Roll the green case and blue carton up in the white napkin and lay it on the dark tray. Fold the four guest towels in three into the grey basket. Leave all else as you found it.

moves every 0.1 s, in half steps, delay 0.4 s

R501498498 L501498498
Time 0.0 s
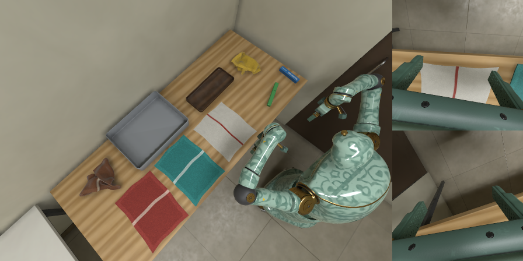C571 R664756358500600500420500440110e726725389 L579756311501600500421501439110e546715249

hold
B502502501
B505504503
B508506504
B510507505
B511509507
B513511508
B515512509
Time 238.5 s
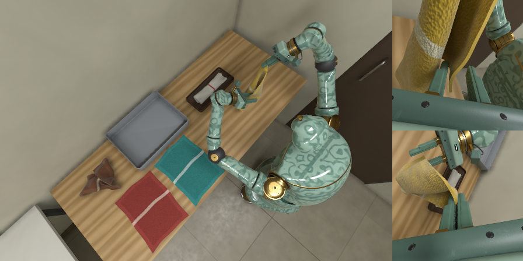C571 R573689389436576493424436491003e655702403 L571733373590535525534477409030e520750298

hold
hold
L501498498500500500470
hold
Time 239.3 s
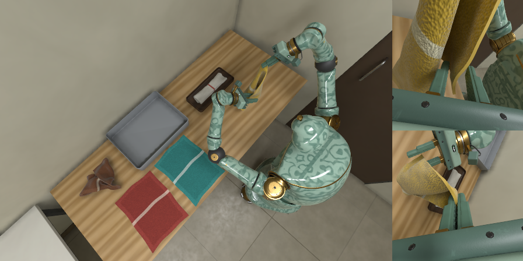C571 R573689389436576493424436491003e655702403 L572734374590535525534477409013e520750298

hold
hold
hold
hold
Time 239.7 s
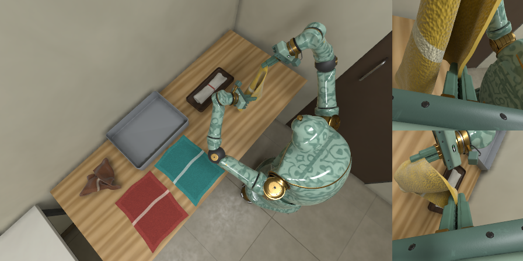C571 R573689389436576493424436491003e655702403 L572734374590535525534477409003e520750298

hold
hold
hold
hold
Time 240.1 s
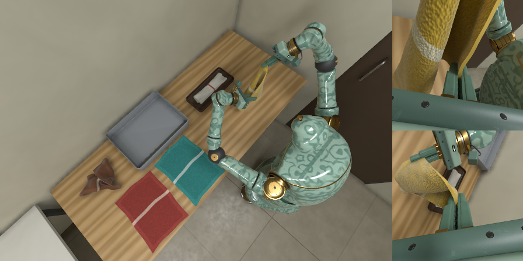C571 R573689389436576493424436491003e655702403 L572734374590535525534477409003e520750298

hold
hold
hold
hold
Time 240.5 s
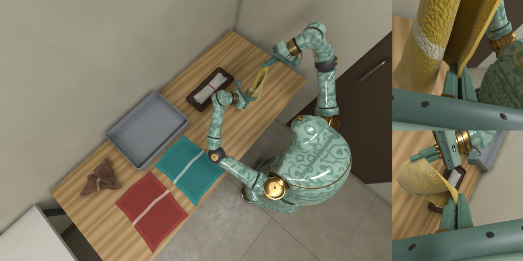C571 R573689389436576493424436491003e655702403 L572734374590535525534477409003e520750298

hold
hold
hold
hold
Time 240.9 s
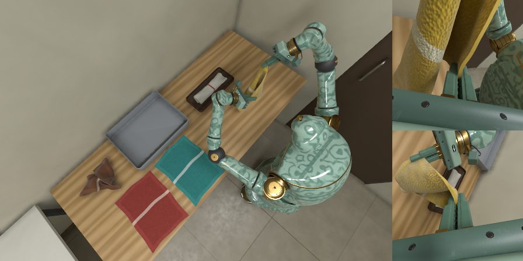C571 R573689389436576493424436491003e655702403 L572734374590535525534477409003e520750298

hold
hold
hold
hold
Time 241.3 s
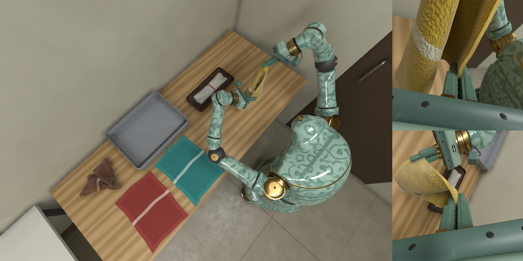C571 R573689389436576493424436491003e655702403 L572734374590535525534477409003e520750298

hold
hold
hold
hold
